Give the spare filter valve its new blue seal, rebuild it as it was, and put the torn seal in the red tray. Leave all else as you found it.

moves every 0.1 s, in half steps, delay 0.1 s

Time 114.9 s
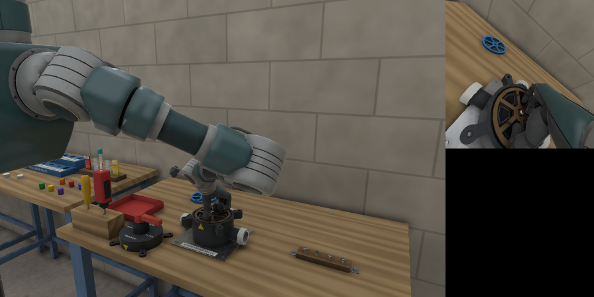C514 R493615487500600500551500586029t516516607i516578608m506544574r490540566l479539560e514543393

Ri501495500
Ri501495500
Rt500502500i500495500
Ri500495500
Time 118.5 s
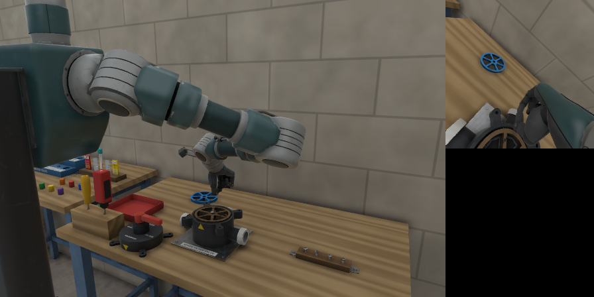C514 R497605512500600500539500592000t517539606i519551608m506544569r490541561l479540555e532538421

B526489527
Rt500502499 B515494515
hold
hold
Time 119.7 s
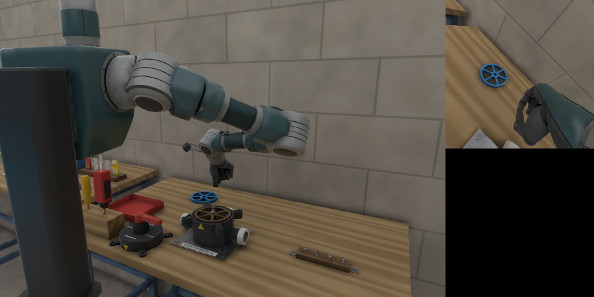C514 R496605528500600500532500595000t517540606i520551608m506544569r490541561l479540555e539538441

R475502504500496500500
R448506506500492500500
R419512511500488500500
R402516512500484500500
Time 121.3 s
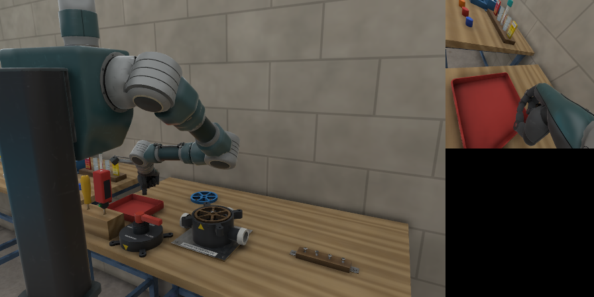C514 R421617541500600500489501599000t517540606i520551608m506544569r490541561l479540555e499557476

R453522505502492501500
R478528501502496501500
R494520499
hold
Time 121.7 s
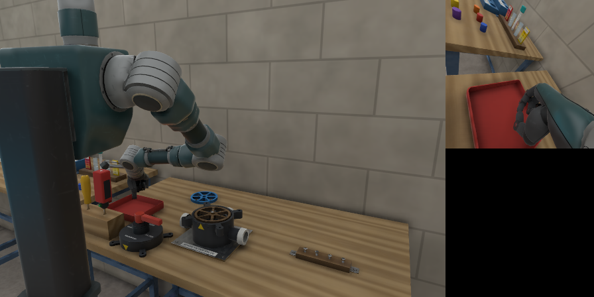C514 R413622542500600500484500599000t517540606i520551608m506544569r490541561l479540555e490558479

hold
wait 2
R501476498
R505450496500498500500t500496500i499505500m500500501r500500501l500500501
R517426487500494500500t499485502i498517501m500500504r500500502l500500502e538468511
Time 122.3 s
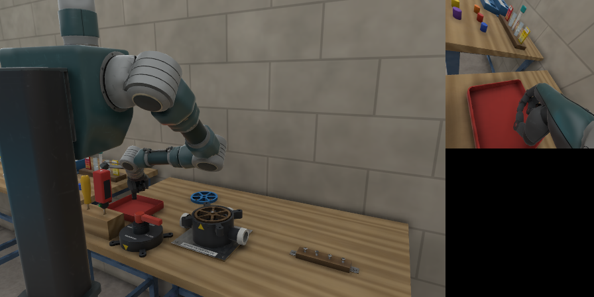C514 R413621542500600500484500599000t517540606i520551608m506544569r490541561l479540555e490558478

R535418476500492500500t498479501i497525500m500500505r500499505e557460506
R558430460500492500500t498482500i497520499m500500504r500499503l500500502e577464487
R575454447498490499500i498510499r500500502l500500502e590472465
R585476438498488499500t501496499e593476448
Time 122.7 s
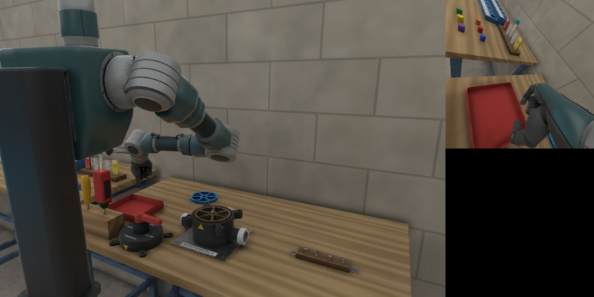C514 R420605537500600501479499598024t515520607i517575608m506544573r491540565l478540557e502551478

R588490438500488500500t501499500e593476436
R589498436500490500500l500499501e591472428
R589500436498490499500
R588498438498490499500
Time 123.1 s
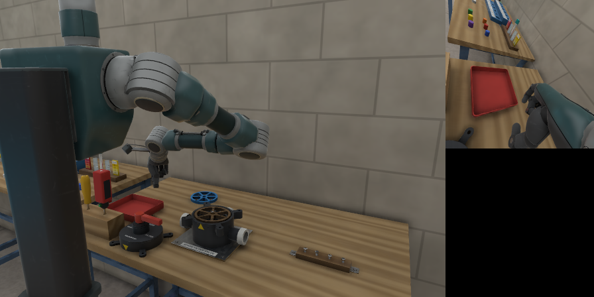C514 R439602524500600501471499596029t516516607i516577607m506544574r490540566l478540559e522546465

R588498438500488500500l501500500
R588498438500488500500
R588500438498490499500e561442404
R588500438498490499500
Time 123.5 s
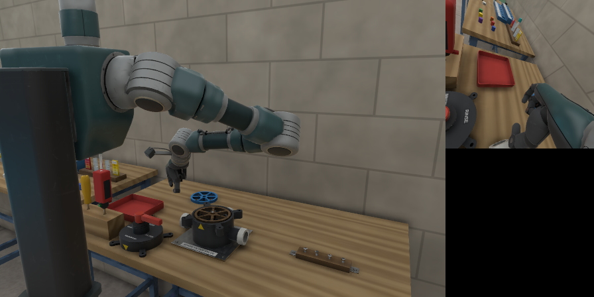C514 R459601510500600501463499593029t516516607i516577607m506544574r491540566l479539559e538538445

R587498440500490500500
R587498440499490502500
R584498440499490502500
R575498447500490500500
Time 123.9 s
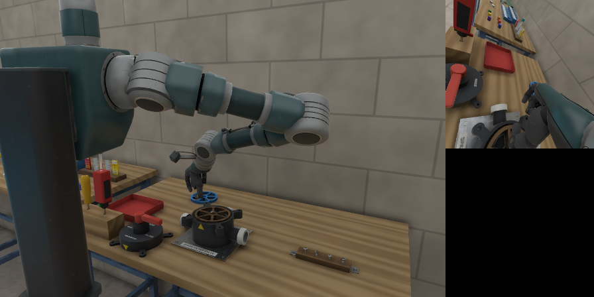C514 R478601497500600500456500590029t516516607i516577607m506544574r491540566l479539559e547525423

R562502458500492500500
R536516475
R513528489498498499500
R500522496
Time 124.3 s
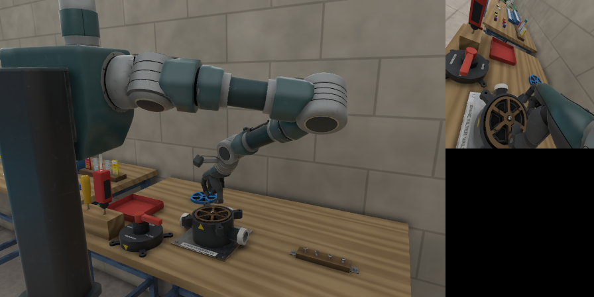C514 R492602488499600501452499587029t516516607i516577607m506544574r491540566l479539559e548516409

R497508498
hold
hold
R497516501501502498500
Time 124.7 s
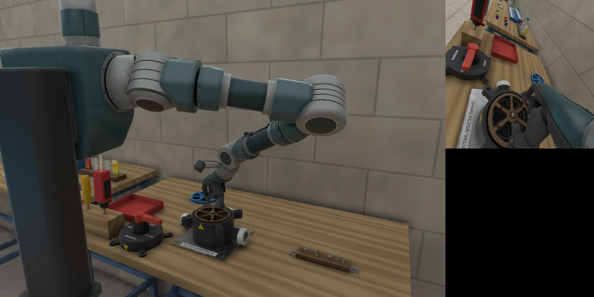C514 R492605487500600500451500587029t516516607i516577607m506544574r491540566l479539559e548517410

R497534501501504498500
R497538501500504500500
R497532501
R497528498
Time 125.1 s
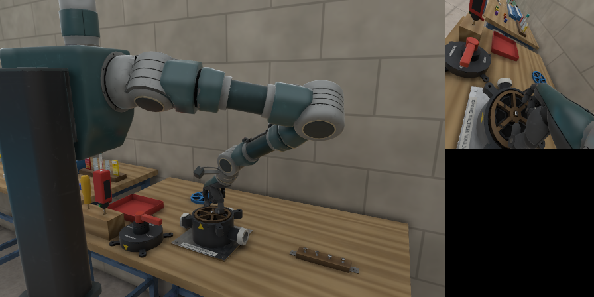C514 R492611488500600500453500588029t516516607i516577607m506544574r491540566l479539559e548520411

R497524498
R497514498
hold
hold
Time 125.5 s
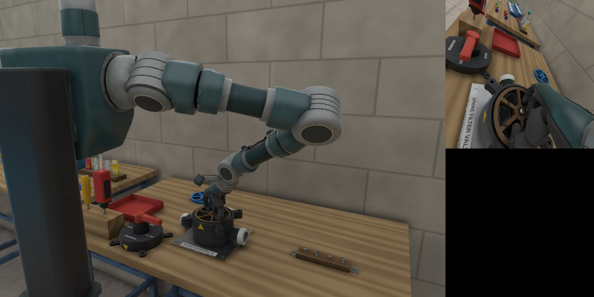C514 R492616488500600500453500588029t516516607i516577607m506544574r491540566l479539559e547523413

Rt500504499i500497500
Rt501506499i501495500
hold
Ri501495500
Ri500495500
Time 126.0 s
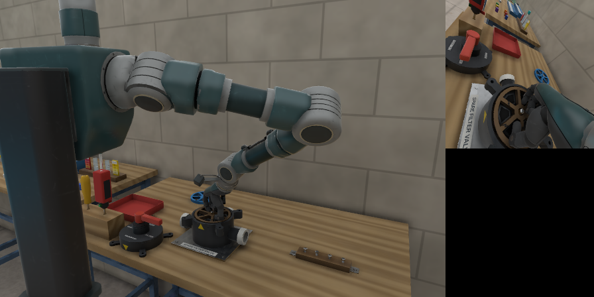C514 R492616488500600500453500588023t516520606i517573607m506544574r491540566l479539559e547523413

Rt500502500i500495500
Rt499497500i500495500
Rt500502500i501497499
Rt501509498i502491496m500500498r499500498l500500498
Rt502517494i503485492m500500497r500500497
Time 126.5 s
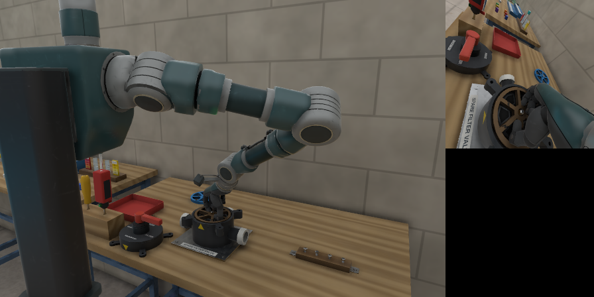C514 R492616488500600500453500588018t516522606i517567608m506543574r491540566l479539559e547523413

Rt502517493i503483491m500500497r500500497l500500497
R497494498t502518493i503481490m500500497r500500497
R497486498m500500497r500500497l501501498
R498476499m500500497r500500497l501501498
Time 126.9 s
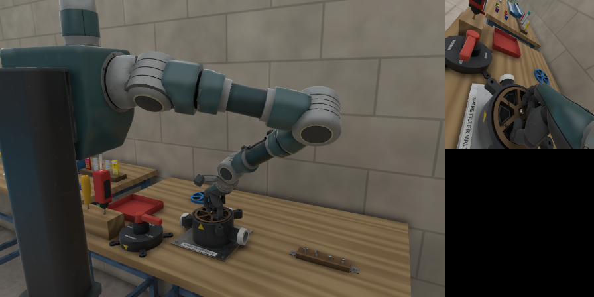C514 R492616488500600500453500588015t516525606i517567608m506544570r490540562l479539556e547523413

R497468498m500500497r500500497l500501498
R496462500
R496462500t502518492m500500497r500501498l500500498
R498476499
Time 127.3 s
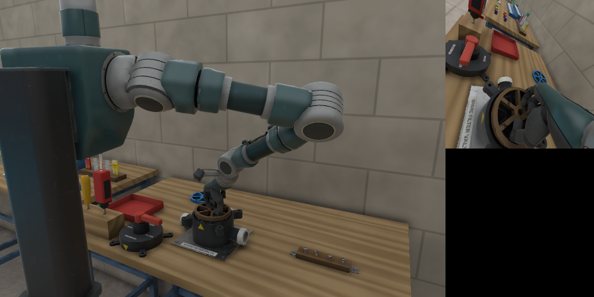C514 R492610488500600500453500588015t517525607i517567608m506544567r490540559l479541554e548520411

Rm500500497r499501498l500501498
hold
hold
Rm500501499r500502499
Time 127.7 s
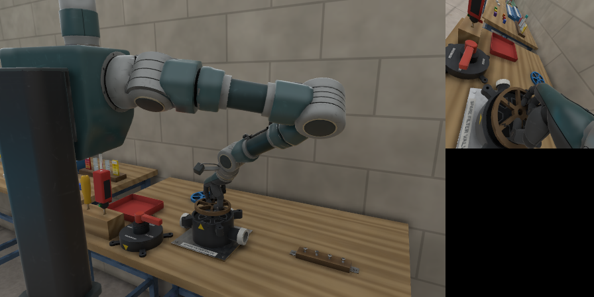C514 R493607488500600500453500588015t517525607i517567608m506544563r490541557l478541552e548519410

hold
R485500505500502500500t501515494i503484492
R469500517500504500500t501512495i503487494e500512528
R449500532500506500500t500510496i502488495
